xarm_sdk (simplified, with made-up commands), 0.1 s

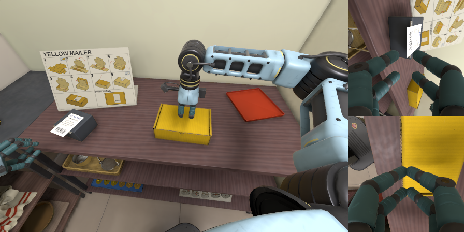R 444 -232 175, 0 0 -100, 83 -55 0, 0, tips 19 -5 131, 19 8 131, -19 8 131, -19 -5 131. L 585 316 112, 63 -65 -42, 29 -30 91, 18, tips 19 17 131, 19 -17 131, -19 -17 131, -19 17 131. Base. Camera 126 -33 573, 61 -29 -74, -42 -91 0
right.set_servo_cartesian([443.5, -232.3, 175.0, -179.9, -0.3, 56.5])
right.set_gripper_position(0)
right.move_thumb(18.8, -5.2, 130.6)
right.move_index(18.6, 7.7, 130.6)
right.move_middle(-18.6, 7.8, 131.0)
right.move_ring(-18.6, -5.0, 130.6)
left.set_servo_cartesian([585.0, 316.3, 111.9, 115.0, 0.0, 43.9])
left.set_gripper_position(139)
left.move_thumb(18.8, 17.0, 131.2)
left.move_index(18.6, -17.4, 130.7)
left.move_middle(-18.6, -17.1, 130.9)
left.move_ring(-18.6, 17.2, 131.0)
base.move(0.0, 0.0, 0.0)

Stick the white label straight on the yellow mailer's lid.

right.set_servo_cartesian([443.1, -232.2, 175.2, -179.9, -0.3, 56.5])
right.move_thumb(18.8, -2.6, 129.6)
right.move_index(18.6, 3.7, 128.9)
right.move_middle(-18.6, 4.8, 129.0)
right.move_ring(-18.6, -0.8, 128.8)
left.set_servo_cartesian([608.5, 291.0, 87.0, 115.1, -0.1, 44.2])
left.set_gripper_position(142)
left.move_thumb(18.8, 17.2, 131.2)
left.move_index(18.6, -17.8, 130.8)
left.move_middle(-18.6, -17.4, 131.0)
left.move_ring(-18.6, 17.5, 131.1)
base.move(-0.1, 0.0, 0.0)
